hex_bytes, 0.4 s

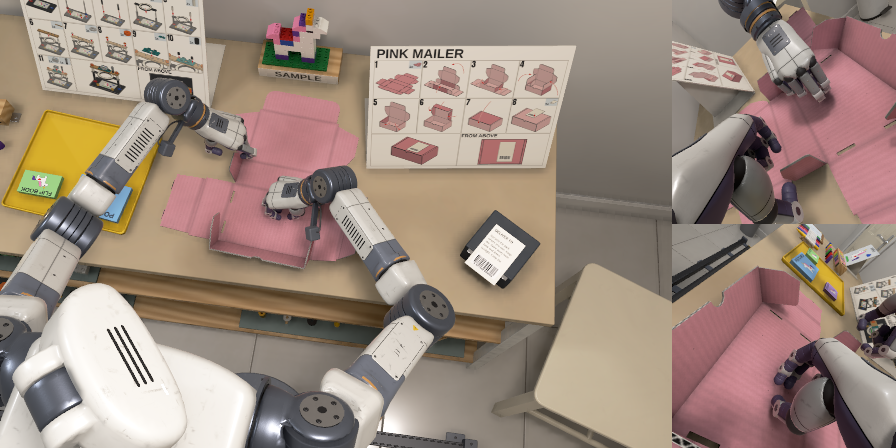R -112 1315 518, -2 100 1, -97 -2 23, 13, tips 15 36 121, 23 63 123, 6 66 124, -10 41 64, -21 39 58. L -232 1261 640, 0 100 0, -99 0 17, 24, tips 16 -19 107, 16 -74 107, 6 -44 74, -10 -41 66, -22 -40 59. Base. Camera 1330, 0 94 35, 100 0 0

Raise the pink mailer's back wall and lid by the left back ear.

800800800800800800B548008008008008008008008008008008008008008008007F67D38DA800800800E9980E77C80081286E803800800800800800800800800800800800800
